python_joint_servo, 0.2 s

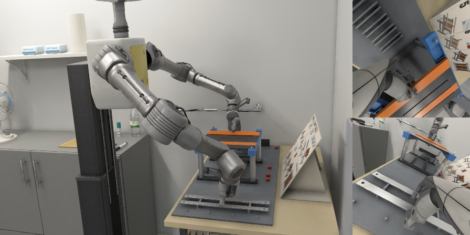R joints 48 52 -86 101 96 -32 -40, 463 -162 37, -21 2 -98, 10 99 0, 18, tips 16 26 122, 17 75 124, 7 47 81, -11 44 71. L joints 19 71 -40 101 113 -59 91, 489 318 181, -11 -98 -16, -12 -15 98, 3, tips 17 -40 134, 24 -60 135, 7 -59 135, -11 -57 131. Torso joints 906. Base. Camera 578 -1435 687, -21 95 -23, 98 20 -6
right.servo_j([0.831, 0.909, -1.508, 1.764, 1.677, -0.567, -0.701])
right.gripper.move(0.018)
right.move_thumb(0.016, 0.026, 0.122)
right.move_index(0.017, 0.075, 0.124)
right.move_middle(0.007, 0.047, 0.081)
right.move_ring(-0.011, 0.044, 0.071)
left.servo_j([0.333, 1.233, -0.703, 1.770, 1.975, -1.023, 1.587])
left.gripper.move(0.003)
left.move_thumb(0.017, -0.040, 0.134)
left.move_index(0.024, -0.060, 0.135)
left.move_middle(0.007, -0.059, 0.135)
left.move_ring(-0.011, -0.057, 0.131)
torso.move(0.906)
base.move(0.000, 0.000, 0.000)

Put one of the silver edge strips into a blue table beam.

right.gripper.move(0.019)
right.move_thumb(0.015, 0.026, 0.122)
right.move_index(0.017, 0.076, 0.124)
right.move_ring(-0.011, 0.043, 0.071)
left.servo_j([0.314, 1.191, -0.671, 1.695, 2.055, -1.062, 1.495])
left.gripper.move(0.000)
left.move_thumb(0.015, -0.058, 0.127)
left.move_index(0.023, -0.050, 0.131)
left.move_middle(0.007, -0.055, 0.134)
left.move_ring(-0.011, -0.053, 0.130)
